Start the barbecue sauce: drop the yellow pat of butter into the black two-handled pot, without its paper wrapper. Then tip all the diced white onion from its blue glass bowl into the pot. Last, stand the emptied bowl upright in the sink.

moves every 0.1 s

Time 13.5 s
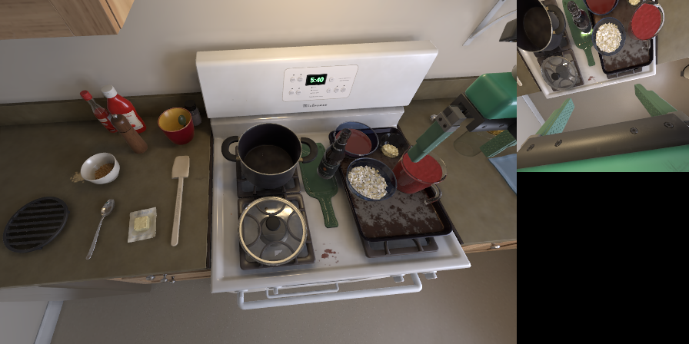C560 R579571299500600500600500508110e586527214 E495560

hold
R497501500
R492503500
R485506499
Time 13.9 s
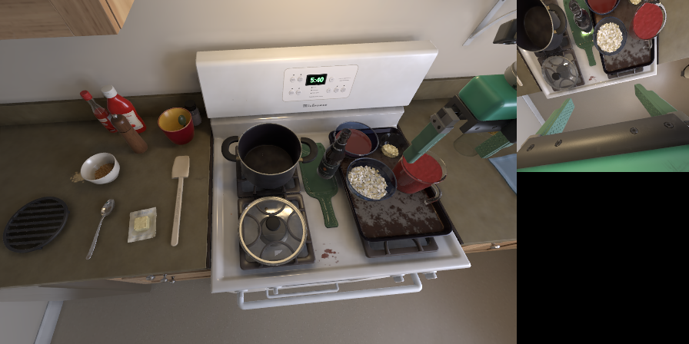C560 R577572299500600500600500508110e586527214 E495560

R480508499
R471511499500499500500
R460516499e498500505
R452519498e497501508
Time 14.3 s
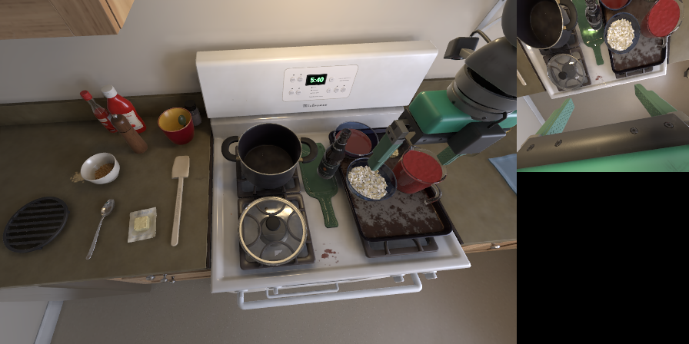C560 R565577299501600500600499509110e586528215 E495560

R449520498500499501495e496503512
R449520498500498501500e495503514
R449520498500498501496
R448521498500498500500
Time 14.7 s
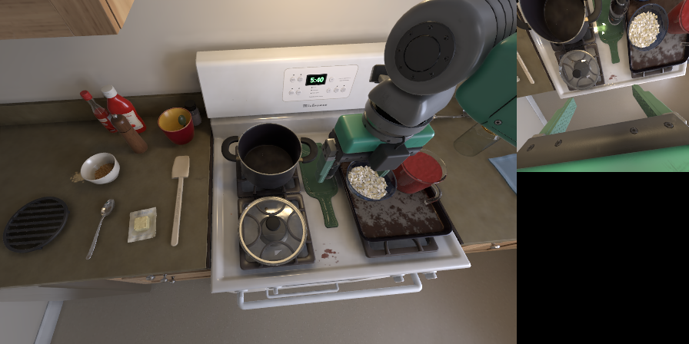C560 R544585298500600500599500511102e584529221 E495560

R448521498500498500496e490506523
R448520498500498501500e488505524
R448520498500498501497e485504526
R449520498500498501500e482504528
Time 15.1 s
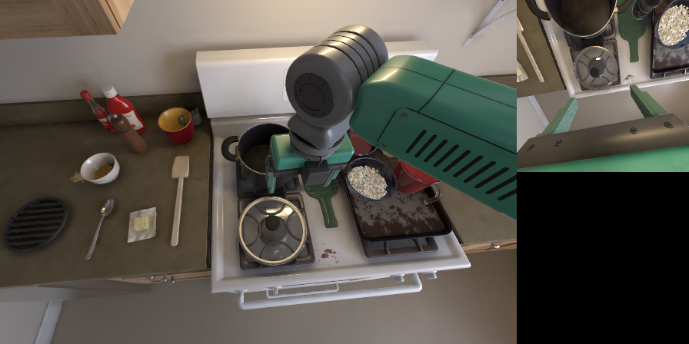C560 R519595297500600500599500514095e578531231 E495560

R448520498500498500496
R449520498500498500500
R449521498500498501496
R449521498500498501500e473508530
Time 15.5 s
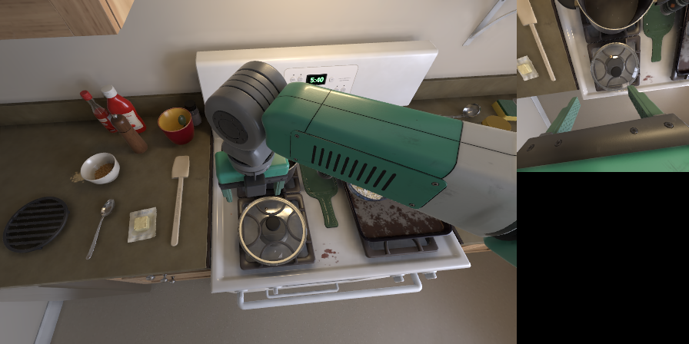C560 R498604296500600500599500517087e569535244 E495560

R448521498500498500497e468507531
R449520498500498500500e468510529
R449520498501498501496e465512528
R449520498501498501500e463511526
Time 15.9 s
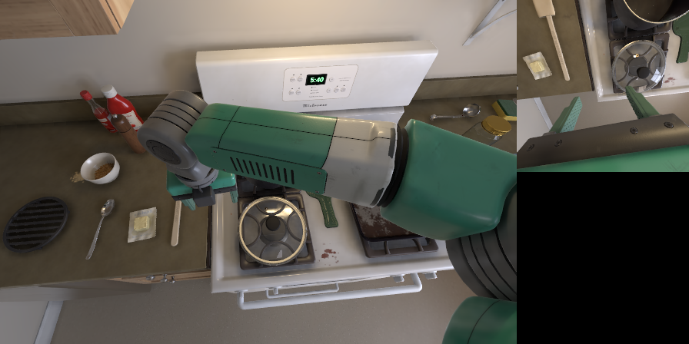C560 R479611295501600500598500519080e555539257 E495560

R449521498500498501496e460512525
R449521498
R449521499501499500497
R449522499501499500500
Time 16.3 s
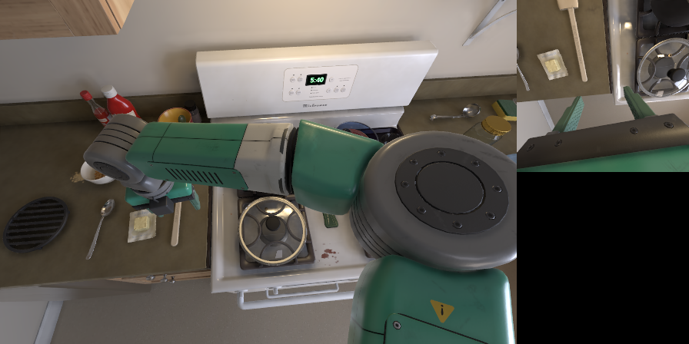C560 R455622294501600500598499522073e537545267 E495560

R449521498500499500496e454515515
R449522498500499501500e453514512
R449522499e453516509
R451523500e453517506
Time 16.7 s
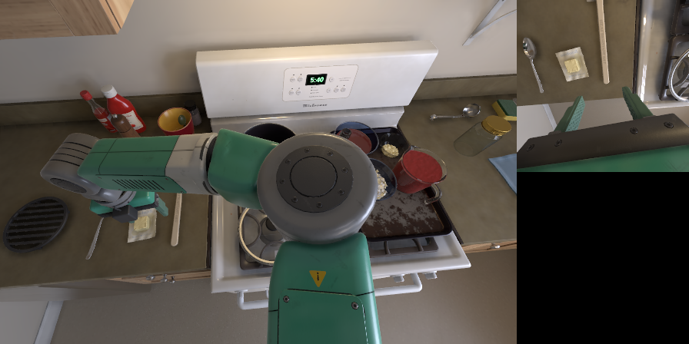C560 R433631293500600499597500523069e517551272 E495560

R451525500
R454528501
R459532502501500500497
R472530504
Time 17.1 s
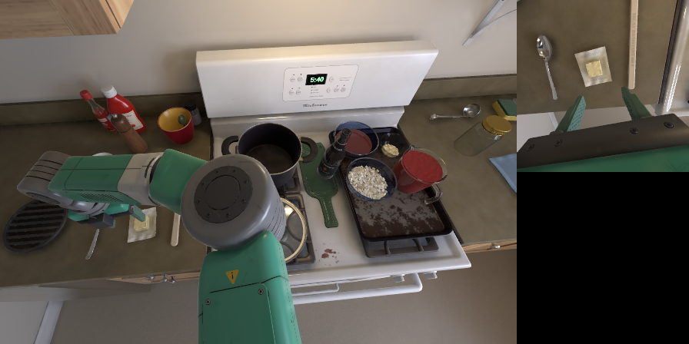C560 R415643294501600500597499523066e497561272 E495560

R483525505e478514496
R494516505
R498507503
hold
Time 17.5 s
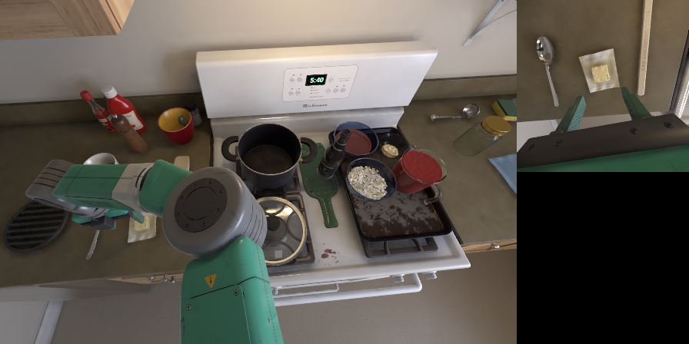C560 R412649295500600500597500522066e491565271 E495560

hold
R500501501500500500497
R499510505500499500496
R497520509
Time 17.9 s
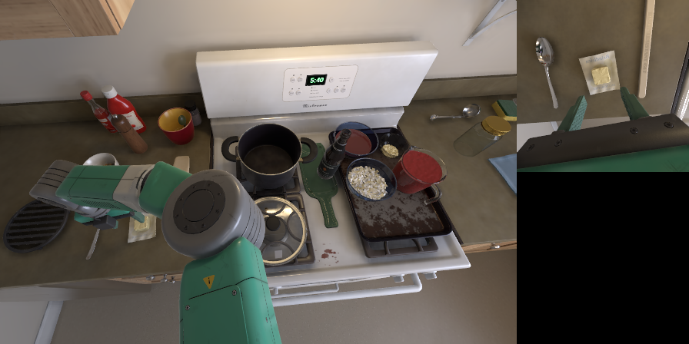C560 R412652296500600500597500523062e491567271 E495560

R496529512500500501497
R496533513500500501500
R497532508500500500497e487518493
R499527504e491513494
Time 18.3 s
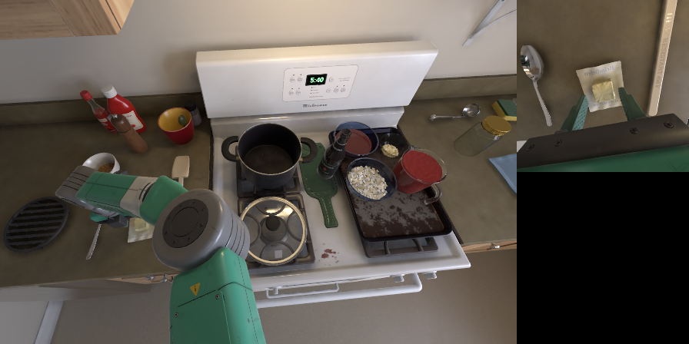C560 R410664300500600499597500523056e485575268 E495560

R499521501e495510495
R500515500
hold
R500502501
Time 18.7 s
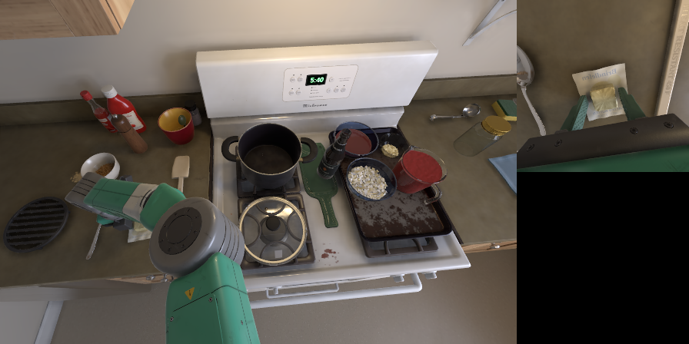C560 R410670300500600500597500523056e483579267 E495560

hold
R500500500500500500497
R500500500500500500496
hold
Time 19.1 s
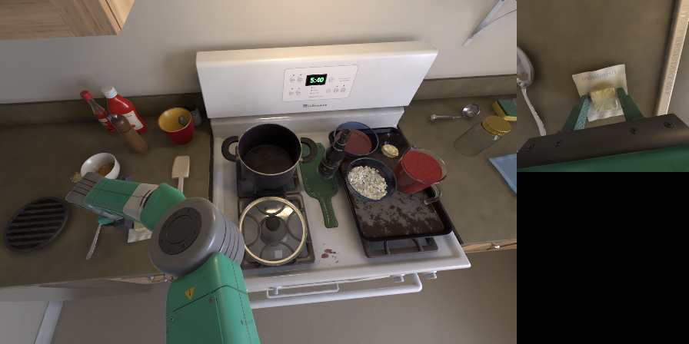C560 R410670300500600500597500523052e483579267 E495560

R500500500500500500497
hold
R500500500500500500497
hold
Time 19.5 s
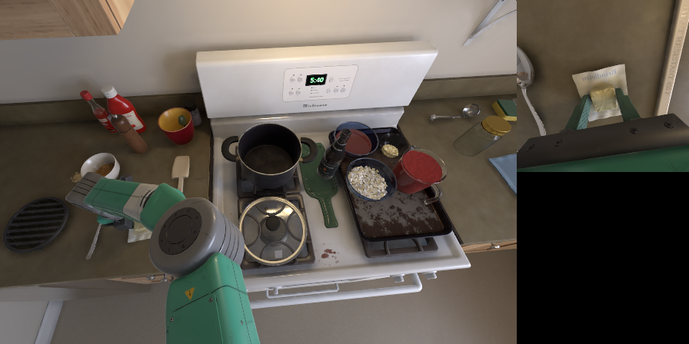C560 R410670300500600500597500523046e483579267 E495560

R501500500500500500497
hold
R500500500500500500497
hold
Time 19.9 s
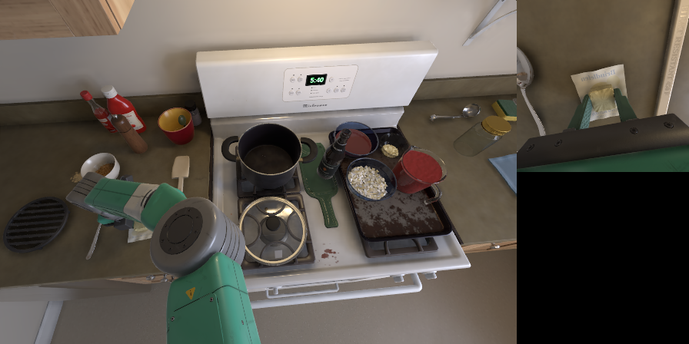C560 R410670300500600500597500523040e483579267 E495560

R499500500500500500497
R500500500
hold
R500499500
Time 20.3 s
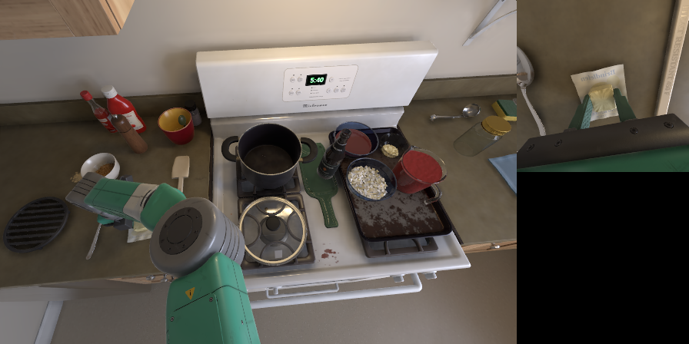C560 R410670300500600500597500523038e483579267 E495560

R500494500
R500487500
R500480500
R500477500
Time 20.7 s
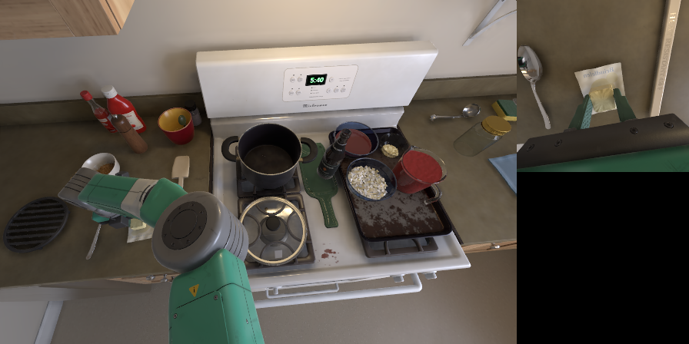C560 R410664300500600500597500523038e485576268 E495560

R500478500
R500481500e505486503
R500489500
R500496500
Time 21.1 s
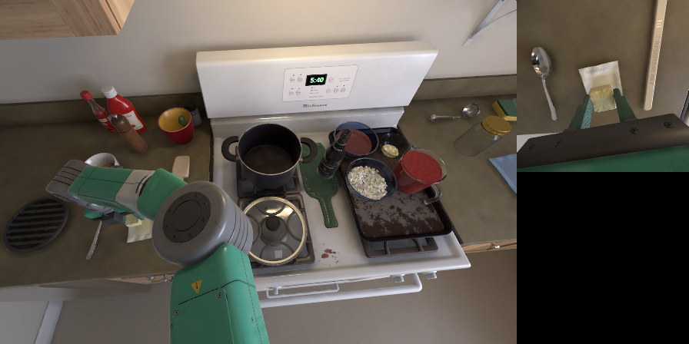C560 R410658301500600500597500523038e486571269 E495560

hold
hold
R503492501
R507482503
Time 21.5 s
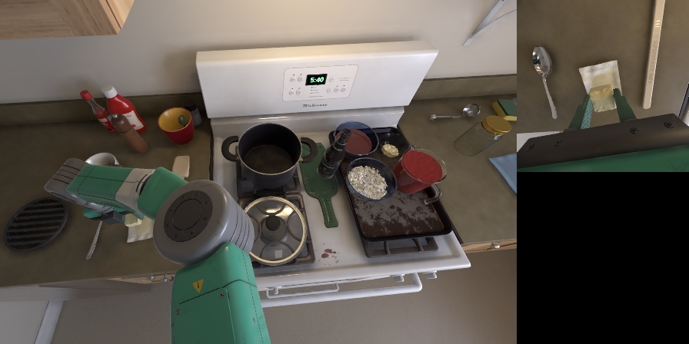C560 R411656301500600500597500523038e487571269 E495560

R519473510
R530470516
R540471520e538480506
R545473522500499500500e539480505
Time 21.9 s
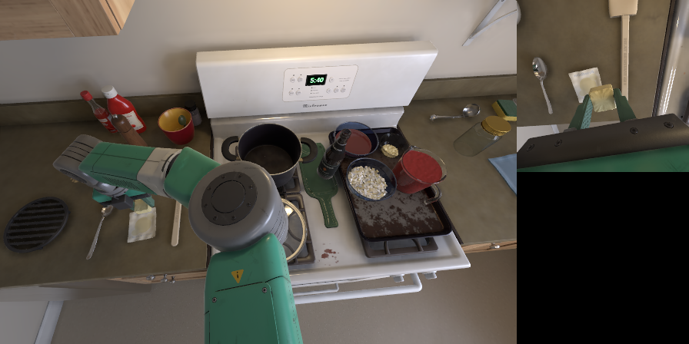C560 R424644307500600500597500523038e498564272 E495560

R549477523e539483503
R548479523e538486500
R548479524e535488499
R550480525e534490497
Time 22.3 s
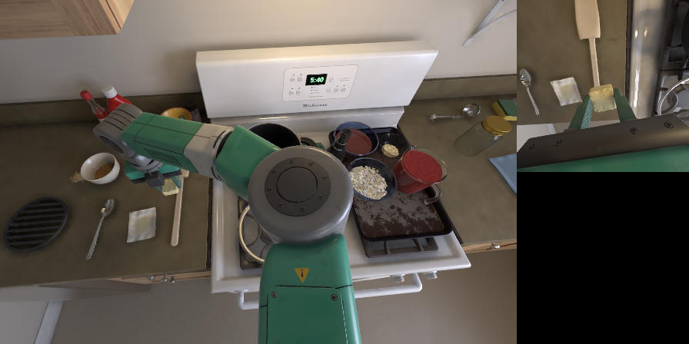C560 R445634317500600500597500524038e515557273 E495560

R549483524
R550484524e529491495
R550486524e527492494
R551487525e524493494
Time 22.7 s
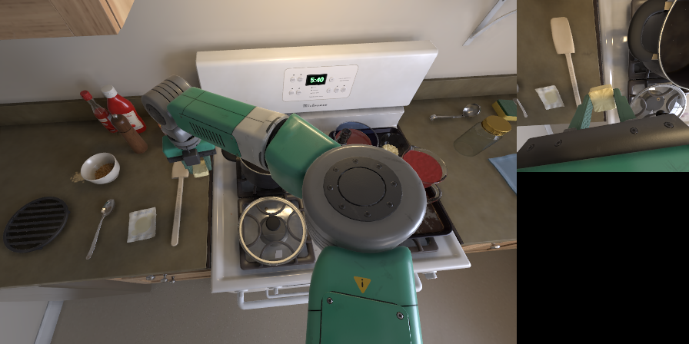C560 R463628326500600500597500524038e528554271 E495560

R551492524e523497493
R552495524500499500500e519500495
R552499525e516502495
R552506525e512506496
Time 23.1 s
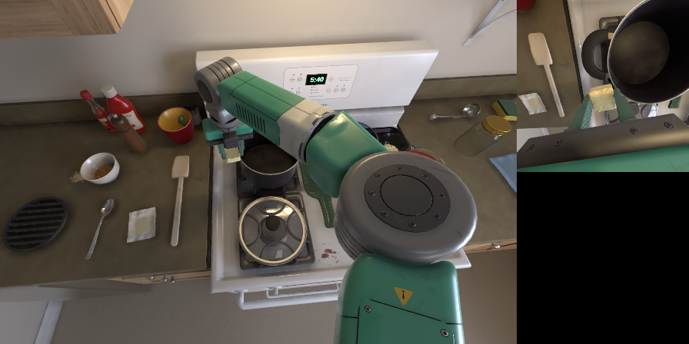C560 R485626337499600500597501525038e536553268 E495560

R550513524
R548522522
R541532518
R532539514
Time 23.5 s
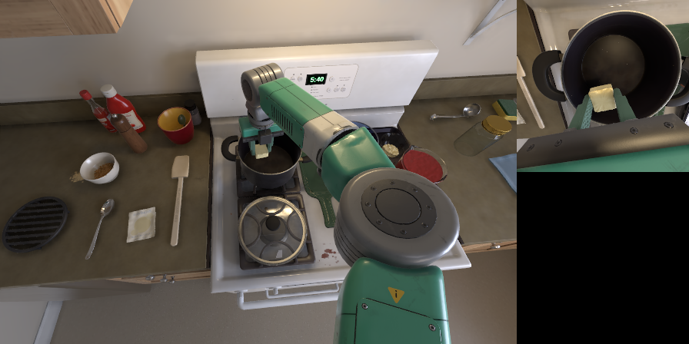C560 R506636347499600499597501525038e538560267 E495560

R520540509
R511536506e489518501
R505528503501500499500
R501520502
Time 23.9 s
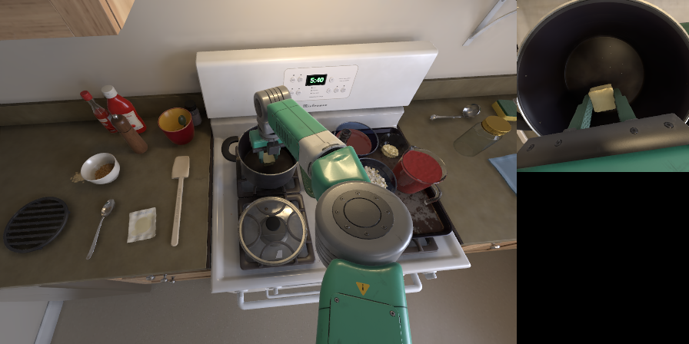C560 R511650349499600500597501525038e534569268 E495560

R500515500
R500510501
R500505501
R499502500500500500520
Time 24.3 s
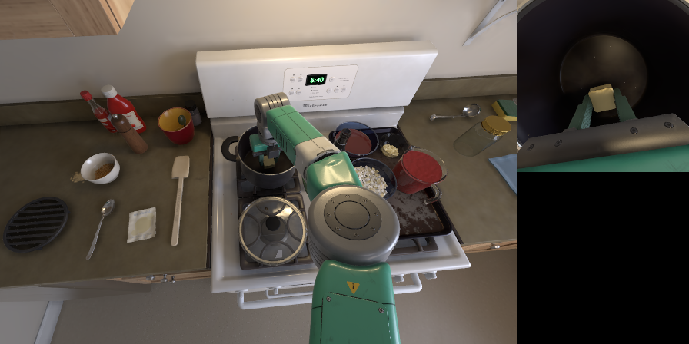C560 R511654349500600500597500525038e532572268 E495560

hold
R500500500
hold
hold
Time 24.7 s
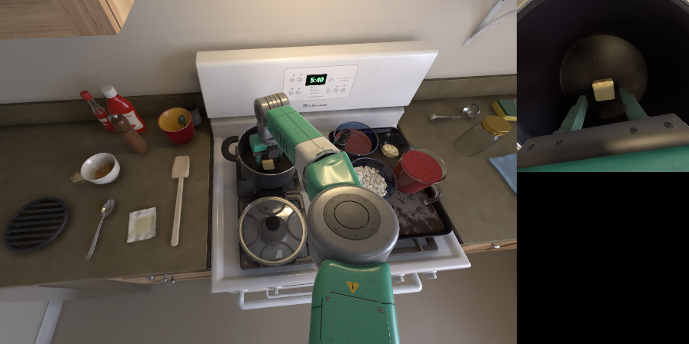C560 R511654349500600500597500525058e532572268 E495560

hold
E491496
E468486
E436473
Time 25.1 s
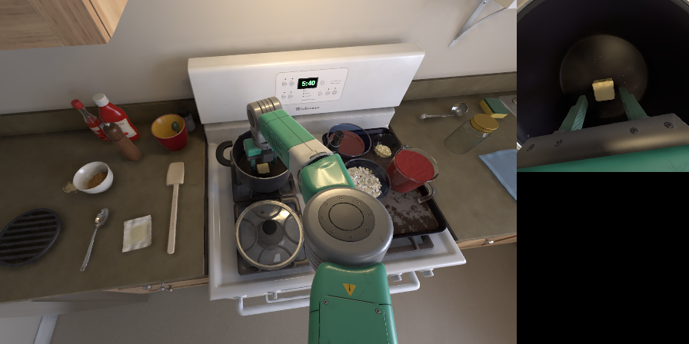C559 R507654349500600500596500529058e531573269 E493559

E410462
E401458
E414463
E443475
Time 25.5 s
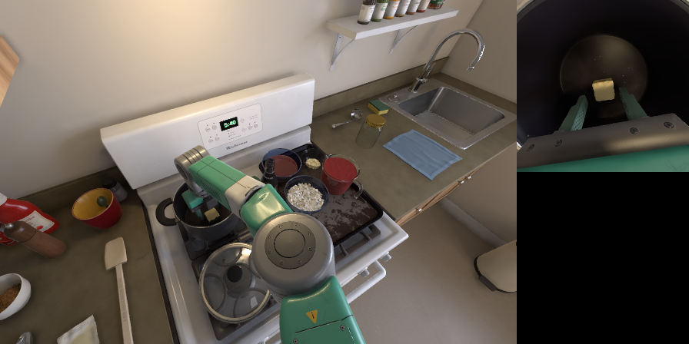C549 R459658338500600500576500565058e514576275 E469549

hold
hold
hold
hold
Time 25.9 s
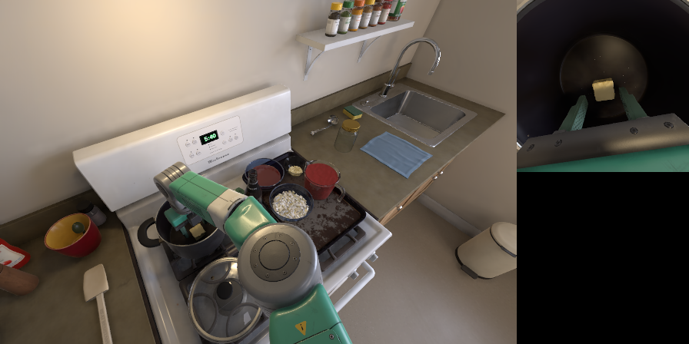C547 R453658334500600500572500570058e511576275 E466547

hold
hold
R500494500
R501487500
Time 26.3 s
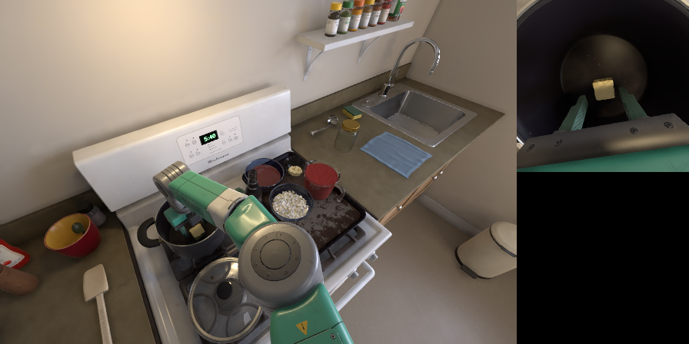C547 R453658334500600500572500570058e511576275 E466547

R503476500
R507468499501500499497
R515460499502500498500e526472507
R524459499503500497497e532467506
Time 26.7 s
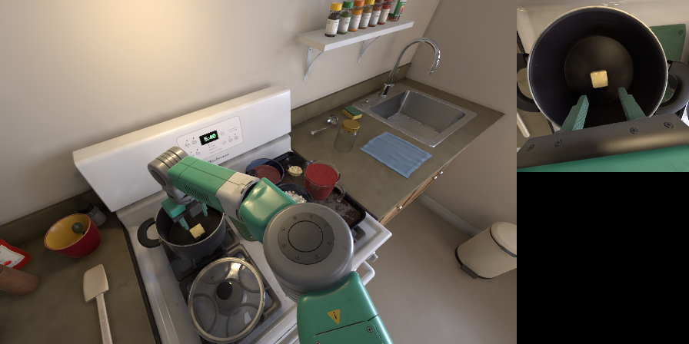C547 R457643334501600503572497570052e519568277 E466547

R536464499504500495500
R543472499504500494497
R549480499505500494500
R552487500505500494497e542479496
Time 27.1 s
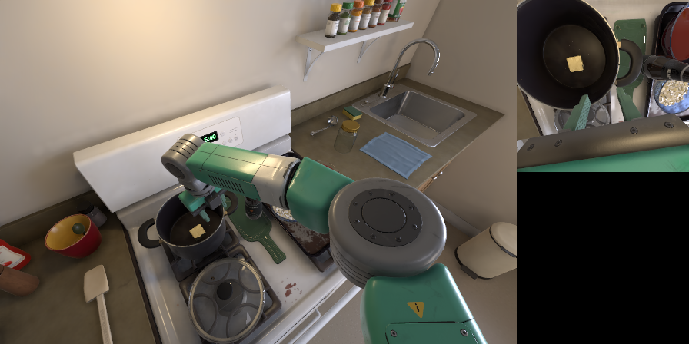C547 R475632334509599510571486569046e536557278 E466547

R555495500506500493500e540482494
R554499501506500493497e538485492
R553502501505500494500e534488492
R553505501504500494497
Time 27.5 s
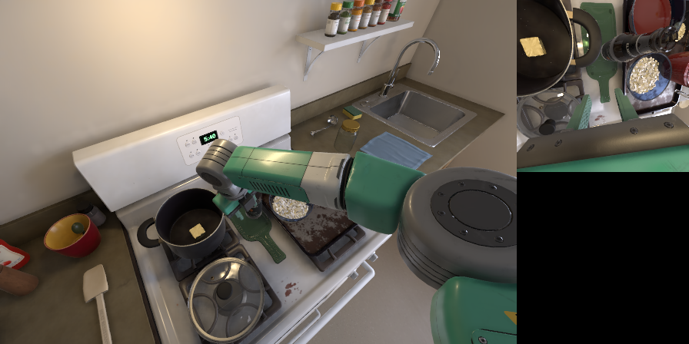C547 R495631334517597518569475568043e552549275 E466547

R552508501504500495500
R549510501504500496500
R537511503502500497500e521500492
R526512504e511502496
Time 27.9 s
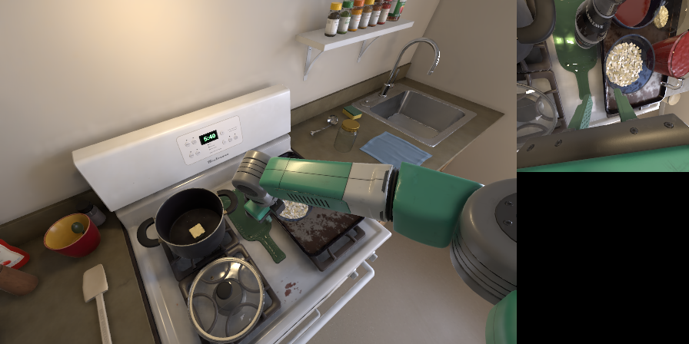C547 R516636335523595523567468566040e565549271 E466547

R512508503
hold
R500500500
hold
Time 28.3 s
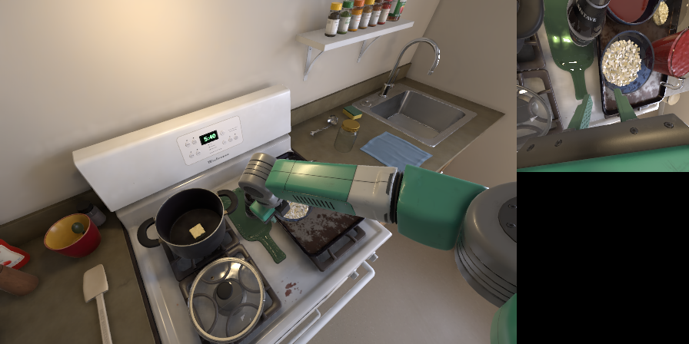C547 R518637336523595523567468566040e566549271 E466547

R500501501501500500496
R499506506
R498513511500500500488
R498519516
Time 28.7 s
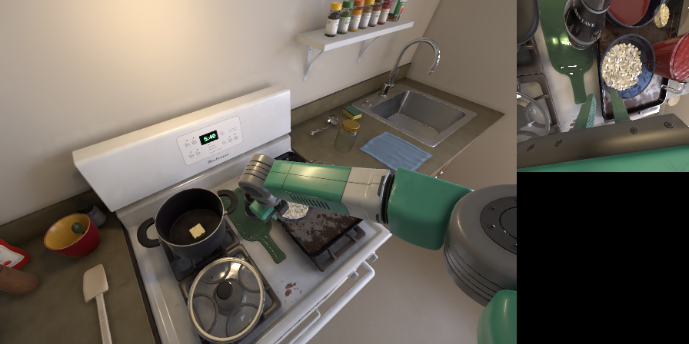C547 R518639338523594523567467566027e565552272 E466547

R499524518500500500491
R501524515
R503522510501500500493
R504519505e495509502
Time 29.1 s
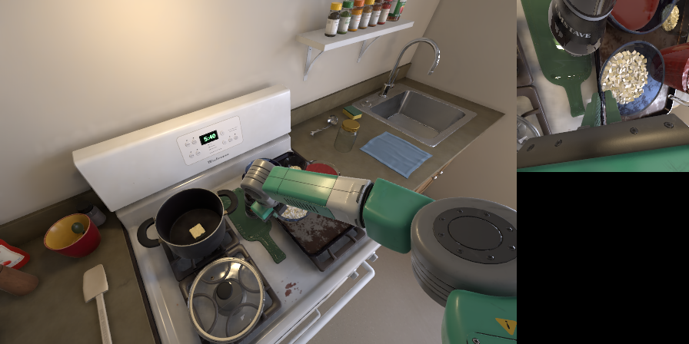C547 R518650344523594523568467566011e560560274 E466547

R504515503
R503512503
R503510503
R501506502
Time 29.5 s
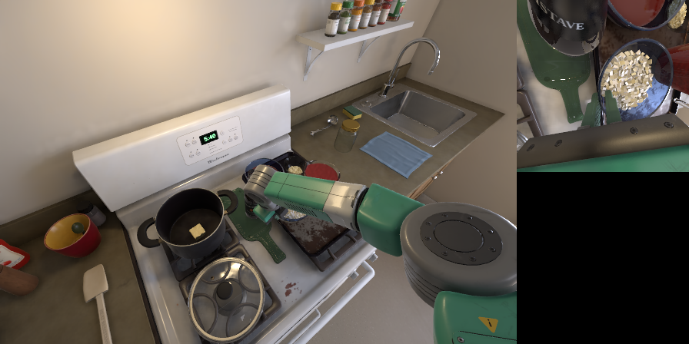C547 R520655346523594523567467566011e559563274 E466547

hold
hold
R500500500500500500489
hold
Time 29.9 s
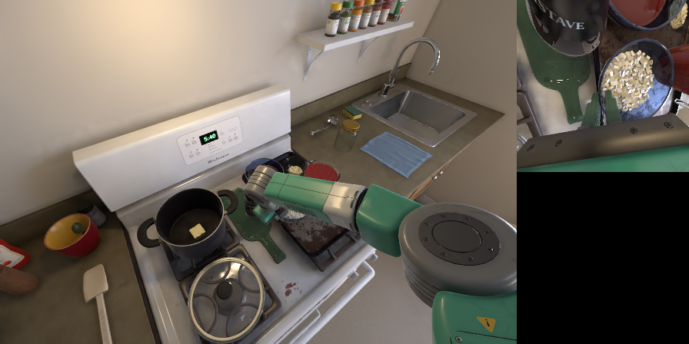C547 R519656346523594523567467566004e559563274 E466547

hold
hold
R500498500
R500494500
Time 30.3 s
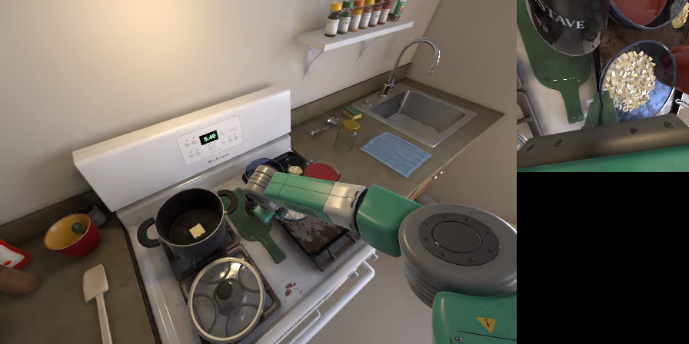C547 R519656345523595523568468566004e559563274 E466547

R501488501
R501481502
R500475501
R499476500
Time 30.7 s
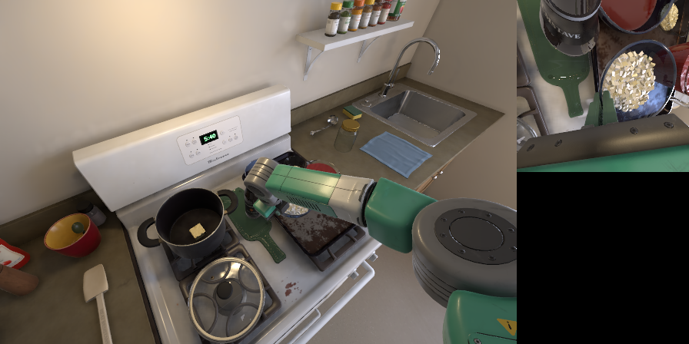C547 R519649345522595523568468566004e561560274 E466547

R500480501
R500489500
R500494501
hold
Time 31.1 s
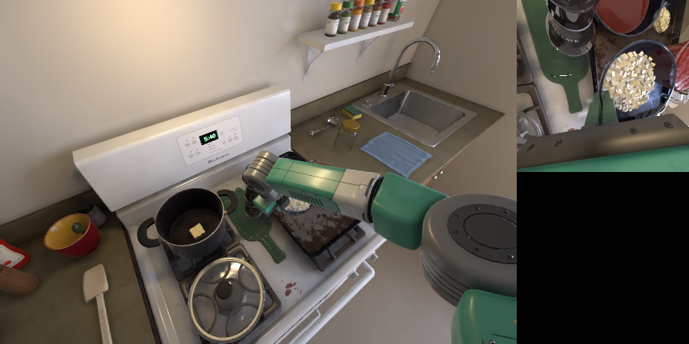C547 R519644345523595523568468566004e562557273 E466547

hold
hold
R500491500e499491500
R498483498502501498500e500487499
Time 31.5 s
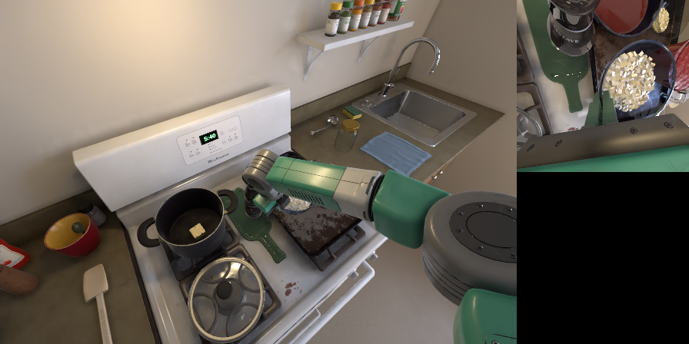C547 R519642345523595523568468566004e562556273 E466547

R494473492502503498500e501481498
R489468483501504499500e502477497
R481469473501505499500e501475496
R472474465501507499500e495478498
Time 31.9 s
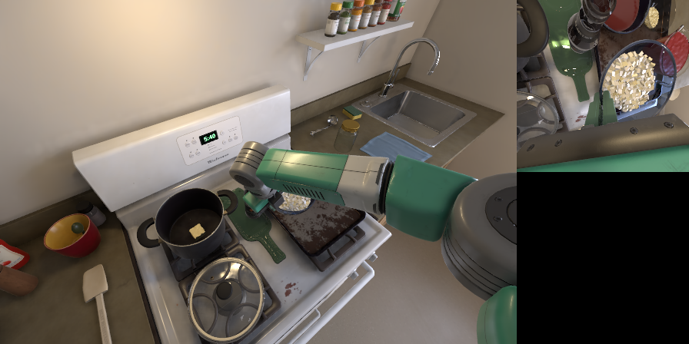C547 R515632338525594523571466562004e562548272 E466547

R462479464500508499500e485483502
R456482468500508499500e476487505
R450486476500508500500e467493508
R446487483501509500500e460497509
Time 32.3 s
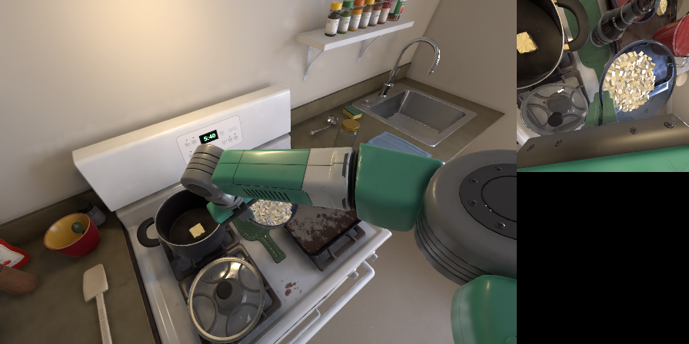C547 R498624325528594519578467552004e553543274 E466547

R443487492502509503500e458502509
R442488497502509506500e462504506
R442487502502509510500e467505504
R442485506503508514500e472504503
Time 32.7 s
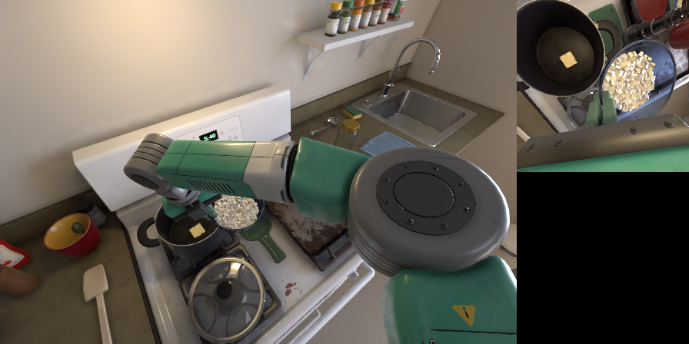C547 R471619323519597516589476539004e538545277 E466547

R446484509503507516500e478504502
R450484510503507517500e483504501
R452484511502506517500e486505500
R454485511502506518500e487506501
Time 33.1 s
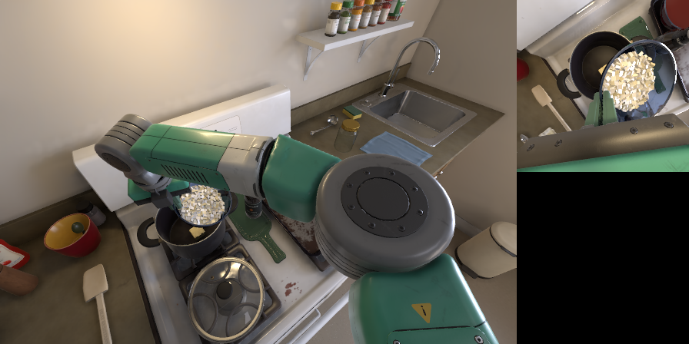C547 R452614326498598517595496531004e530547277 E466547

R456485512502505518500e489509501
R457486513502504518500e488510501
R454487514503503518500e486510500
R452488514503503518500e483509499
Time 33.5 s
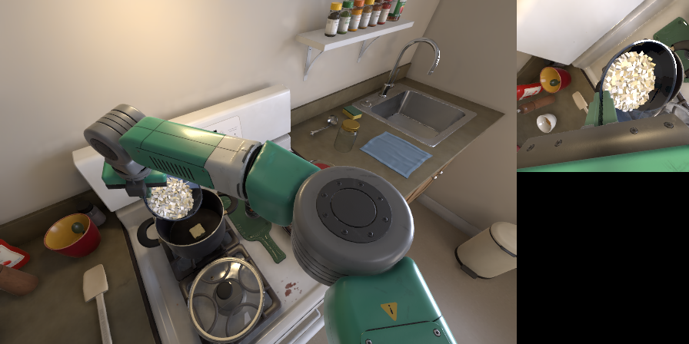C547 R430608332470593521594525524004e524552278 E466547

R455491513503501516500e480510499
R461494512503500513500e479511499
R473500509503500508500e483510499
R483504506502500505500e491507498
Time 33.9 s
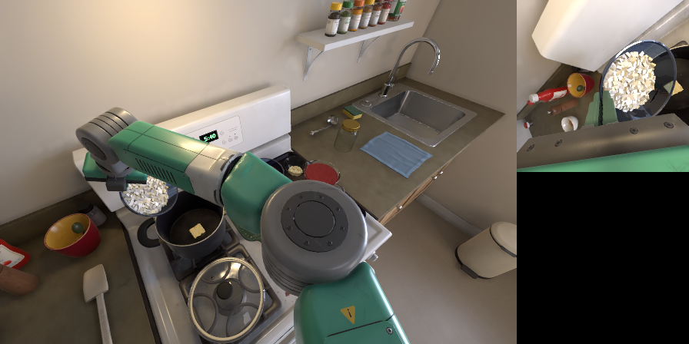C547 R416607336456587523589539525004e516557277 E466547

R493503504
hold
R500498501
R500499500
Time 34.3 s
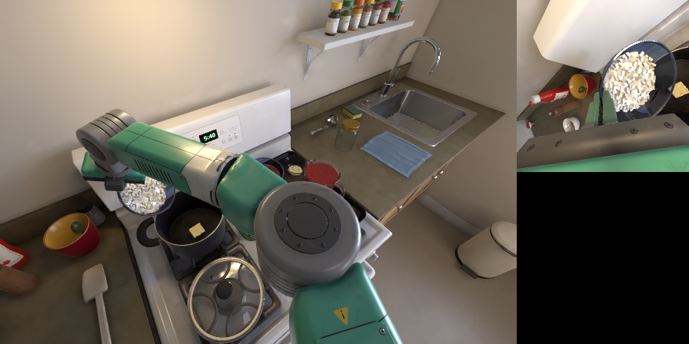C547 R414608336454586523588541525004e515557277 E466547

hold
hold
hold
hold
